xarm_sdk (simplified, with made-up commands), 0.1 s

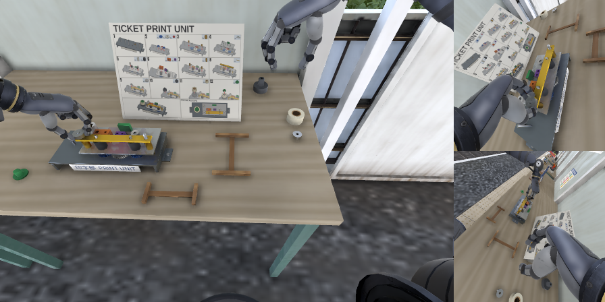R 518 -258 1143, 0 0 -100, 34 94 0, 45, tips 15 17 124, 23 76 125, 7 76 125, -10 41 66, -21 39 60. L 618 261 963, 1 0 -100, -46 89 0, 21, tips 15 -30 124, 24 -66 125, 5 -65 125, -10 -43 55, -22 -42 51. Base. Head -14 50. Camera 121 -29 1377, 63 -15 -77, -24 -97 -1
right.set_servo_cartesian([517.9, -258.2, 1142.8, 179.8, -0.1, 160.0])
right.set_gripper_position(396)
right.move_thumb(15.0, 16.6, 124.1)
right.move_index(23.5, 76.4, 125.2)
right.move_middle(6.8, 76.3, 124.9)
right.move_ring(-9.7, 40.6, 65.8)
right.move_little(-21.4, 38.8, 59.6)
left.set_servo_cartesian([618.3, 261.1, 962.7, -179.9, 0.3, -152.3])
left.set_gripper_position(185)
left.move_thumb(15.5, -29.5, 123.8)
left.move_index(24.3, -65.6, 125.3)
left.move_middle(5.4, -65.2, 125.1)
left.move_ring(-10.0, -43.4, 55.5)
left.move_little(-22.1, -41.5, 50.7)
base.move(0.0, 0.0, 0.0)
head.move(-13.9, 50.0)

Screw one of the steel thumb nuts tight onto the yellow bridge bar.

right.set_servo_cartesian([517.4, -258.0, 1143.0, 179.9, -0.1, 160.0])
right.set_gripper_position(397)
right.move_thumb(15.2, 17.2, 124.0)
right.move_middle(6.8, 76.4, 124.8)
right.move_ring(-9.7, 40.7, 65.6)
right.move_little(-21.3, 39.2, 59.5)
left.set_servo_cartesian([618.0, 261.1, 963.6, -179.9, 0.4, -165.2])
left.set_gripper_position(53)
left.move_thumb(13.5, -51.7, 115.8)
left.move_index(21.4, -51.3, 121.1)
left.move_middle(5.7, -53.2, 120.1)
left.move_ring(-10.2, -43.7, 55.4)
left.move_little(-21.5, -41.6, 51.5)
head.move(-13.7, 50.0)
